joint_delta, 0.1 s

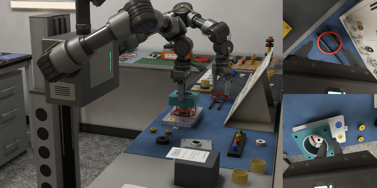R joints 122 -3 -111 93 -65 31 6, 483 15 107, -1 0 -100, 2 -100 0, 20. L joints 120 38 -132 87 -69 24 -4, 573 391 53, 0 0 -100, 66 -75 0, 106. Torso joints 576. Base. Camera 908 -1486 566, -36 89 -28, 93 37 0

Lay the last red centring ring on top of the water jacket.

R495506502508504491504491 L501501500502500499501500 B500500500
